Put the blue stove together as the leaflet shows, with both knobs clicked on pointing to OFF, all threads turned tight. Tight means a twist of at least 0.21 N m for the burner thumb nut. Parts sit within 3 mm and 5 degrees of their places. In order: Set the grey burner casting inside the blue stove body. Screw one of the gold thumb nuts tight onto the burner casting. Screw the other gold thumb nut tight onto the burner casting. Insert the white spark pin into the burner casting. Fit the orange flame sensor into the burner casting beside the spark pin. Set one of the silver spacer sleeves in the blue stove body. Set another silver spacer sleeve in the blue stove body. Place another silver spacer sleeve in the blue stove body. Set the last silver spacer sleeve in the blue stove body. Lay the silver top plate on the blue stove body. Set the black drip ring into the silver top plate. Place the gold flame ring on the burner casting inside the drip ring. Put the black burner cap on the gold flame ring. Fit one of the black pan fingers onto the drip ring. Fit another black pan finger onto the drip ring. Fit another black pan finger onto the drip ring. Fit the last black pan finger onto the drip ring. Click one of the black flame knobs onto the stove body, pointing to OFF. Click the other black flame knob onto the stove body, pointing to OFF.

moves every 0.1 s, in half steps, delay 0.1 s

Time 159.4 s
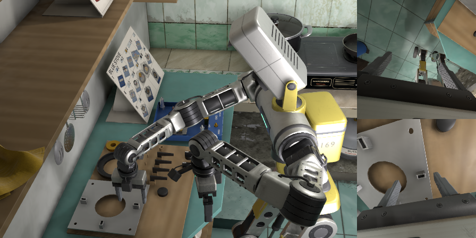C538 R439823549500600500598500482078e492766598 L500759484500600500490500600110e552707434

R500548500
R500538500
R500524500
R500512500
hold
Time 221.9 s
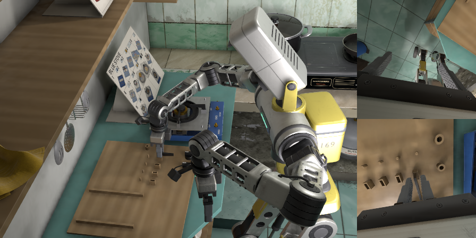C538 R462827615497600501518500598020e517765663 L500759484500600500490500600110e552707434

R500510500
hold
hold
R500500500499502502480
hold
R500500500500500500500
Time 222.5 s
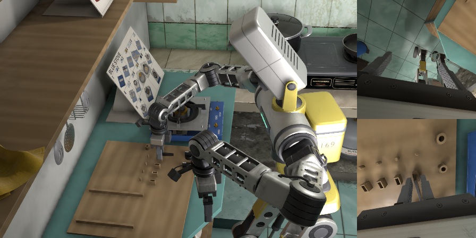C538 R462828615497600500518500598015e517765663 L500759484500600500490500600110e552707434

hold
hold
hold
R500482500
R500462500500502500500
R500440500500510500500
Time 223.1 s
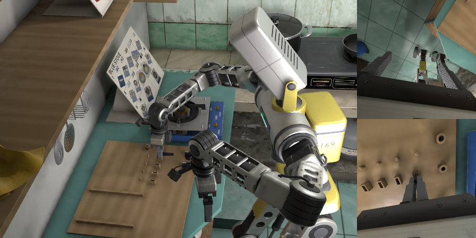C538 R462826615497600500519500598005e517764664 L500759484500600500490500600110e552707434

R502424504500520500500
R507414523500532500500
R513414543501540498500
R521432568499542497500
R527454585499542497500
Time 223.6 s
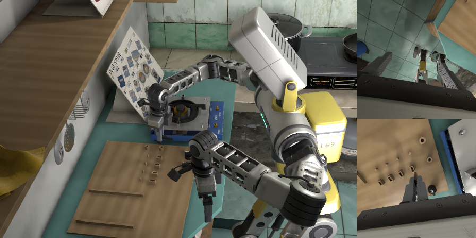C538 R463807620497600501540500591005e519758668 L500759484500600500490500600110e552707434

R529472596498544499500
R530484599500544500500
R530494602501542498500
R529498601499542497500
R530500602498542499500
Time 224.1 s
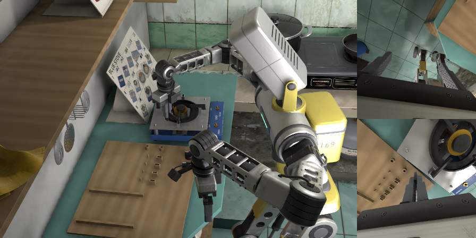C538 R471799646498600502574500568005e536748679 L500759484500600500490500600110e552707434

R530500602500542500500
R530500602500542500500
R532500600500544500500
R532500600500544500500
R530500599500542500500
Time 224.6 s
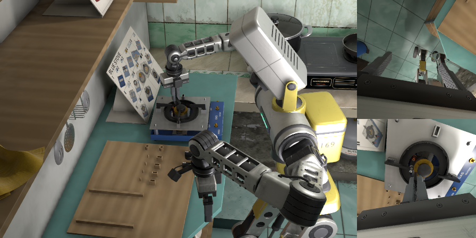C538 R481800676499600501596500528005e553736683 L500759484500600500490500600110e552707434

R526504590500542500500
R523510576500542500500
R516520550498534499500
R507524526500526500500
R503516511501514498500
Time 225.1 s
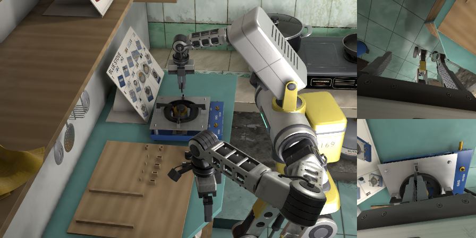C538 R486802695500600500600500495005e557734683 L500759484500600500490500600110e552707434

R501504503
hold
hold
R501506498
R499512497
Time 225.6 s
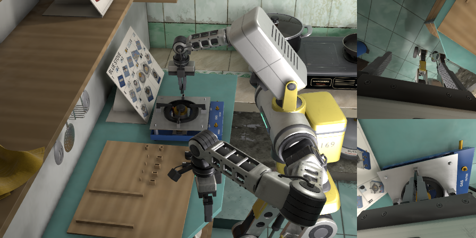C538 R487804696500600500599500489005e556734683 L500759484500600500490500600110e552707434

R499512497
R500510500
R500508500
R500508500
R500510500
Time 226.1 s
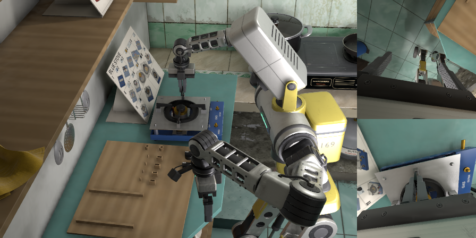C538 R487807696500600500599500489005e556735683 L500759484500600500490500600110e552707434

R500512500
R500516500
R500518500
R500514500
R500508500
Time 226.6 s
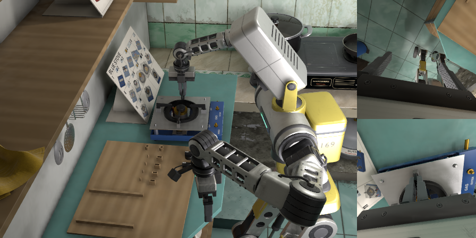C538 R487811696500600500599500489005e555735683 L500759484500600500490500600110e552707434

R500504500
hold
hold
hold
R500500500500500500510
hold
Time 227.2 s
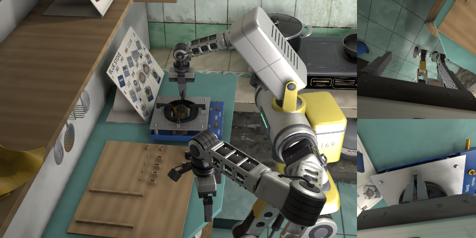C538 R487812696500600500599500489011e554736683 L500759484500600500490500600110e552707434

hold
hold
R500492500
R500476500
R502456494499494502500
R502438482500484500500
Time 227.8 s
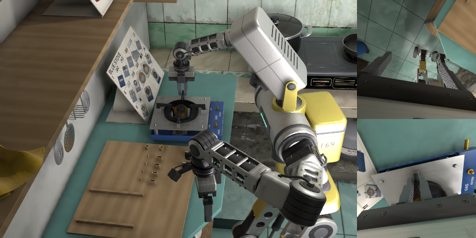C538 R487809696500600500599500489015e556734683 L500759484500600500490500600110e552707434

R503442457500474500509
R504460427500464500500e516492501
R504480403500458500500e512498500
R504492396500458500500e500500500
R506500397498458499500e493506500
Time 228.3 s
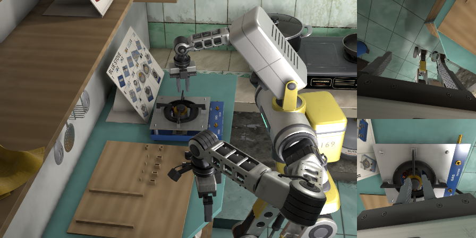C538 R487798681499600500599501516024e559732683 L500759484500600500490500600110e552706434

R506500397498458499500
R507500396498456499500
R507500396500456500500
R506502397500458500500
R506502397498458499500
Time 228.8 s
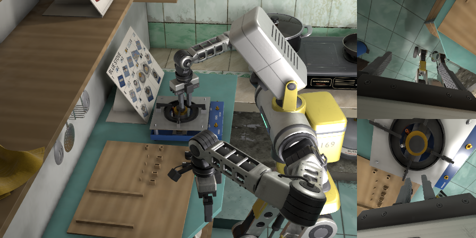C538 R489797650500600501582500557024e552737683 L500759484500600500490500600110e552707434

R504508396498458499500
R505514399500458500500
R505532409500458500500
R504556422498458499500e446544478
R502572447498456499500
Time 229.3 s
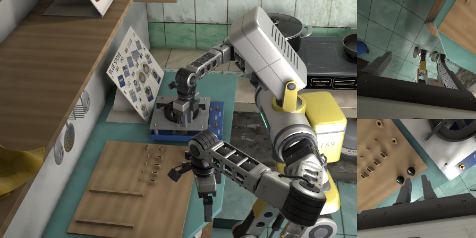C538 R490801626500600501556500583024e538748679 L500759484500600500490500600110e552707434

R500576477499456502500
R500568496499462502500
R502550501500470500500
R499530502500480500500
hold
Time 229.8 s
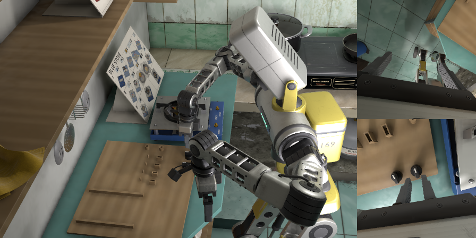C538 R491819618500600500522500597024e533755676 L500759484500600500490500600110e552707434

R500502500
hold
hold
R500514500500498500500
R500528500500496500500
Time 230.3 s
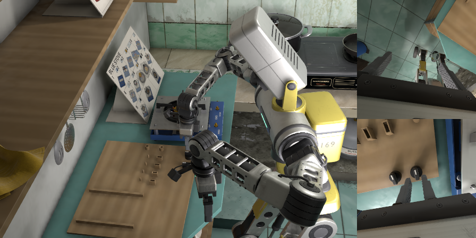C538 R491822619500600500518500598024e533756676 L500759484500600500490500600110e552707434

R500536500500496500500
R498536499
R501530498
R500520500
R500510500
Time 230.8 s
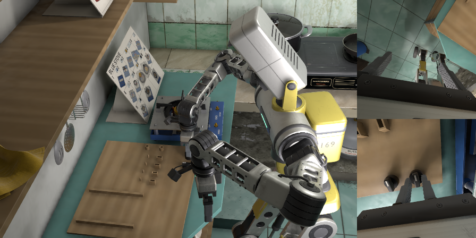C538 R491830618500600500516500599024e533759675 L500759484500600500490500600110e552707434

hold
hold
R500500500500500500476
hold
R500500500
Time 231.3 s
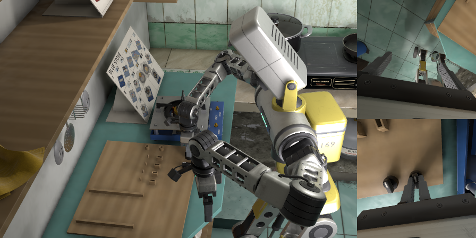C538 R491831618500600500516500599011e533760675 L500759484500600500490500600110e552707434

hold
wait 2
R500482500
R500462500
R500442500
R501424503500498500500
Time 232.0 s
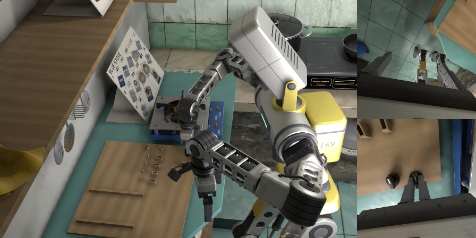C538 R491823618500600500516500599011e533757676 L500759484500600500490500600110e552707434

R503410511
R507408526
R515422552
R520442577501498498500
R523462590
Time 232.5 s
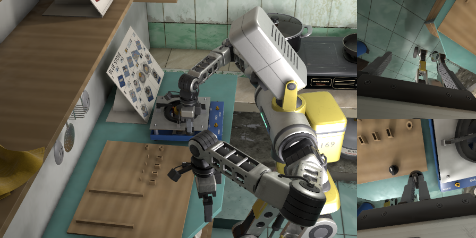C538 R493803627500600500515500599011e539747680 L500759484500600500490500600110e552707434

R524476598
R527488600500498500500
R532496600e587442498
R542498595
R552500590
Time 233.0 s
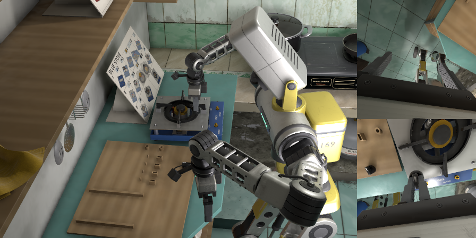C538 R502798656500600499514501599011e568726682 L500759484500600500490500600110e552706434

R563502584503498499500
R565504581
R564514578
R561528576500498500500
R548544559e525498490
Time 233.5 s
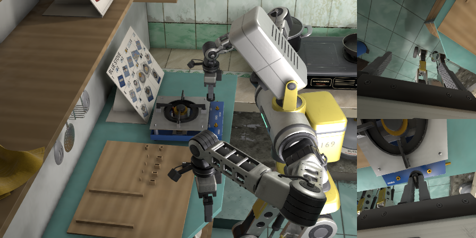C538 R518800676500600500513500599011e583717677 L500759484500600500490500600110e552706434

R532554539e506510502
R516550520501498498500
R506538506
R500520500
hold
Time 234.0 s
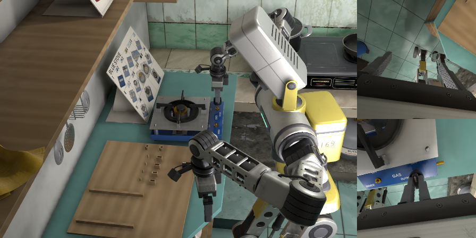C538 R524813683500600500512500599011e584718677 L500759484500600500490500600110e552706434

R500500500
hold
R500502500
R500508500
R499514502
R499514502
R498512499
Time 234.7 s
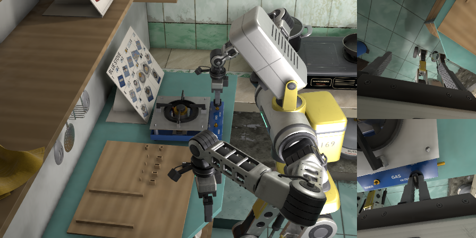C538 R524814683500600500512500599011e583718677 L500759484500600500490500600110e552706434

R500510500
R500508500
R500508500
R500510500
R500514500
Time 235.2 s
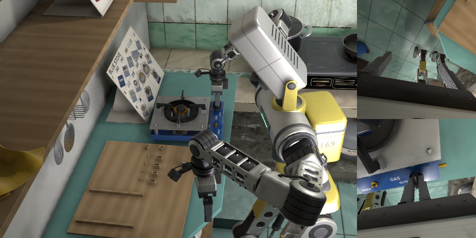C538 R524817683501600500512500599011e581719678 L500759484500600500490500600110e552706434

R500516500
R500516500
R500522500
R500528500
R500532500
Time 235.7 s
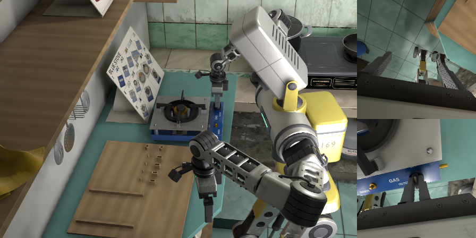C538 R524819683500600501512499599011e580720678 L501759484500600500490500600110e552706434

R500532500
hold
hold
R500522500
R500512500
R500504500
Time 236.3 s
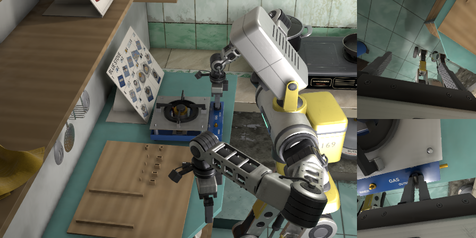C538 R524819683500600500512499599011e580720678 L501759484500600500490500600110e552707434

R500498500
hold
hold
hold
R500498500500500500510
hold
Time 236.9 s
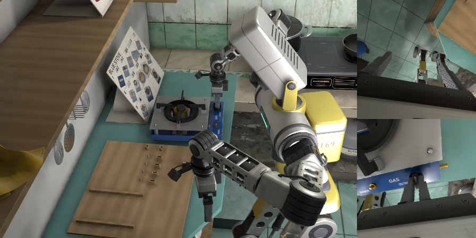C538 R524819683500600500512500599011e581719678 L500759484500600500490500600110e552706434

hold
hold
R500498500
R500484500
R498466499e519498493
R490448489
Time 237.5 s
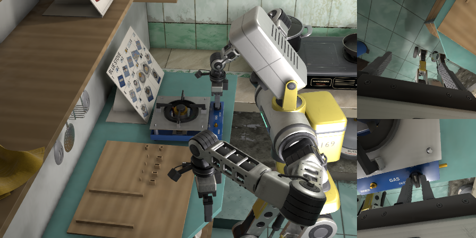C538 R524817683500600500512500599021e581719678 L500759484500600500490500600110e552706434

R478436479499500502503
R457442459
R439458443500502500500
R429476432
R427490428498502499500
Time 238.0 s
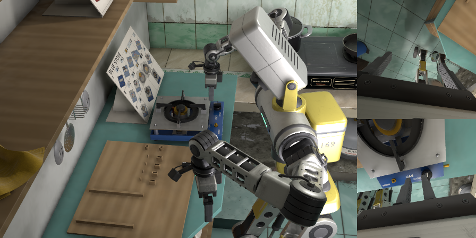C538 R513802673500600501512500599024e578720679 L500759484500600500490500600110e552706434

R427496424
R431500421500502500500
R440502415500504500500
R448500410
R460500406
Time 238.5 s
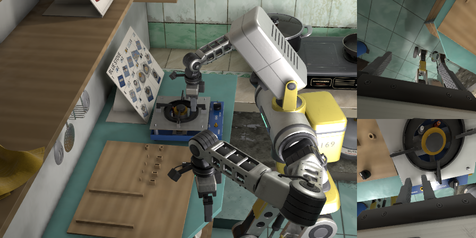C538 R495801651500600500515500599024e556734683 L500759484500600500490500600110e552706434

R470500401499502502500
R480500397
R488502395500502500500e415554473
R494506397e415548466
R497514399498502499500
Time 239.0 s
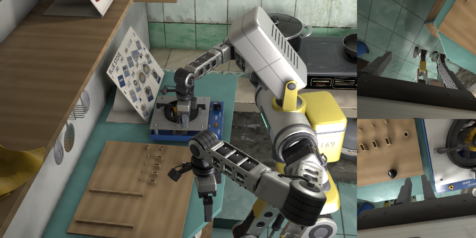C538 R489801627500600500516500599024e538747679 L500759484500600500490500600110e552706434

R499530405
R498548416500502500500
R499564445500502500500
R500570474
R502558494499502502500
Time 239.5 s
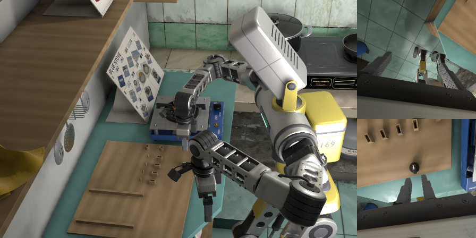C538 R488813603500600500518499598024e520762667 L500759484500600500490500600110e552706434

R500540500
R500520500
hold
hold
R498514499498498499500
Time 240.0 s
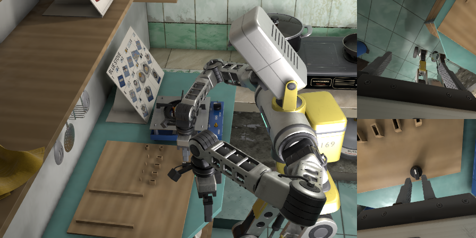C538 R488821603499600500519500598024e521764667 L500759484500600500490500600110e552706434

R497530498498496499500
R498538499
R500536500
R500528500
R500520500
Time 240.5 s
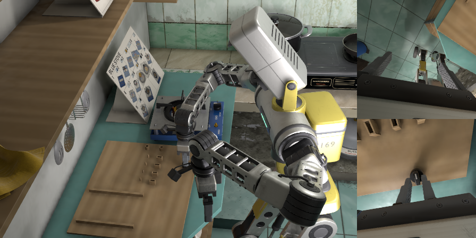C538 R488829602500600499517501599024e522767666 L500759484500600500490500600110e552706434

hold
hold
R500500500500500500476
hold
hold
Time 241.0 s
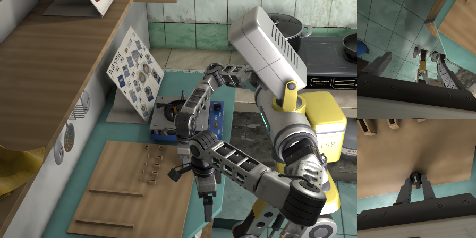C538 R488830602500600499517501599024e522768666 L500759484500600500490500600110e552706434

hold
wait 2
R500482500
R501460503500498500500
R504438509
R509422522
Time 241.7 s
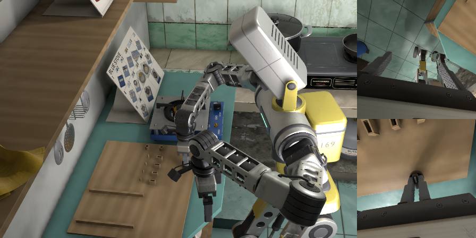C538 R488825603500600499516501599011e522765667 L500759484500600500490500600110e552706434

R522424547501498498500
R534440573
R542460590500498500500
R548478596500498500500
R554490595
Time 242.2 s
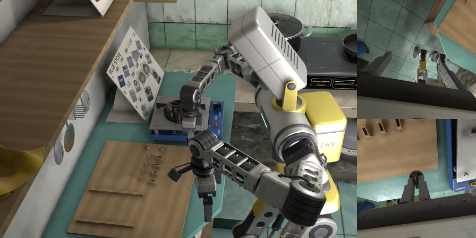C538 R495809618500600500515500599011e535751678 L500759484500600500490500600110e552707434

R557498593500498500500
R564500590
R568500588501498498500e605412491
R566504579e594428481
R556510568
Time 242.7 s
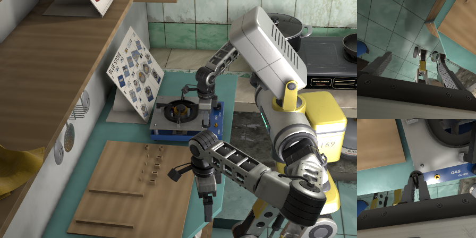C538 R511808642500600499513501599011e565726682 L500759484500600500490500600110e552707434

R537518547500498500500
R519524526
R508518510
hold
hold
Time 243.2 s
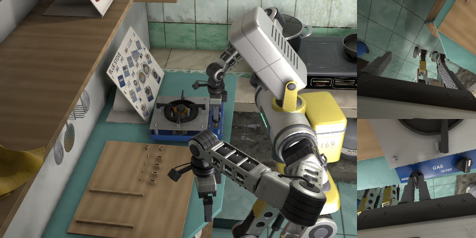C538 R520812653500600499512501599011e575718679 L500759484500600500490500600110e552707434

hold
R500506500
R499514502
R499516502
R500512500
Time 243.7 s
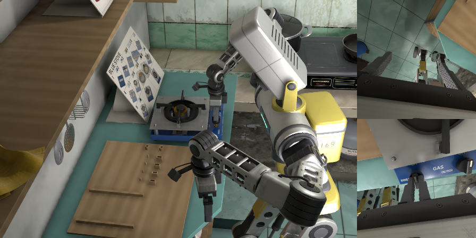C538 R520814653500600499512501599011e574718679 L500759484500600500490500600110e552707434

R500510500
R500508500
R500510500
R500512500
R500512500
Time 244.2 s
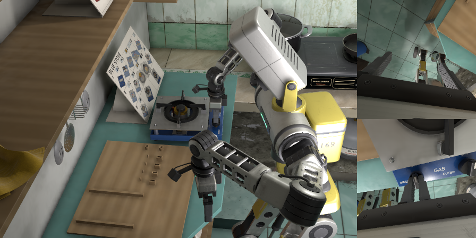C538 R520817654500600499512501599011e573720680 L500759484500600500490500600110e552707434

R500514500
R500516500
R500522500
R500528500
R500532500
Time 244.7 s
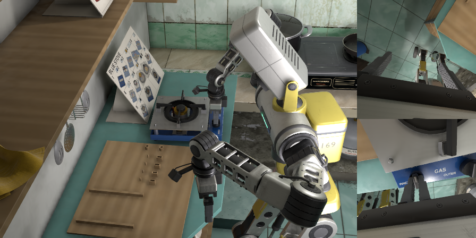C538 R520818653500600500512500599011e571720680 L501759484500600500490500600110e552707434

R501532498
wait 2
R501522498
R501510498
R501504498
R501498498
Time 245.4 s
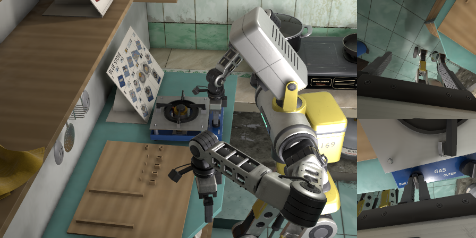C538 R520819654500600500512500599011e571720680 L500759484500600500490500600110e552707434

hold
hold
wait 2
R501496498500500500510
hold
R500498500
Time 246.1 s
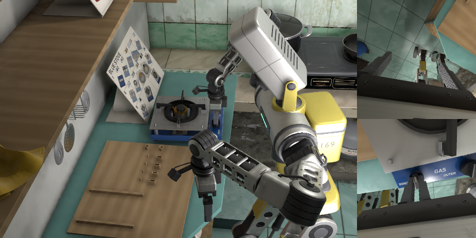C538 R520819653500600500512500599019e571720680 L500759484500600500490500600110e552707434

hold
R500494500
R500478500
R500458500
R500440500
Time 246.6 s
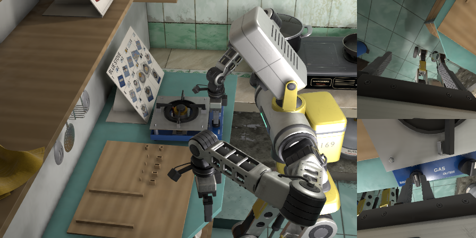C538 R520816653500600500512500599021e573719680 L500759484500600500490500600110e552707434

R499424502500500500539e543482484
R498412503
R493410512
R484414525
R473436542
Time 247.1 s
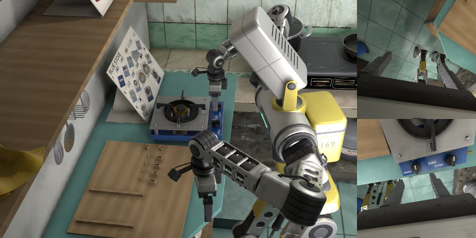C538 R520795655500600500512500599060e584713675 L500759484500600500490500600110e552706434

R466470554
R467494552
R476500539
R485500524
hold
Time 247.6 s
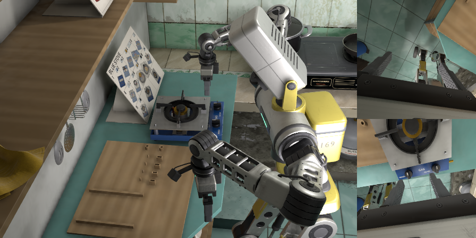C538 R512786667500600499512501599060e582714676 L500759484500600500490500600110e552706434

R499502502
hold
hold
hold
hold
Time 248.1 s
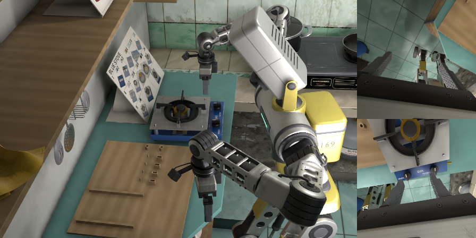C538 R511786668500600500512500599060e581715676 L500759484500600500490500600110e552706434

hold
hold
hold
hold
hold
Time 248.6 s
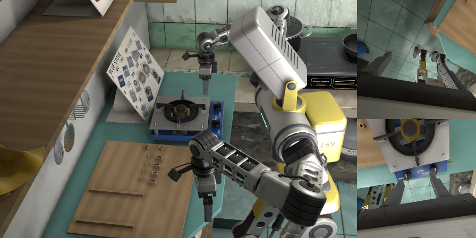C538 R511786668500600500512500599060e581715676 L500759484500600500490500600110e552706434

done
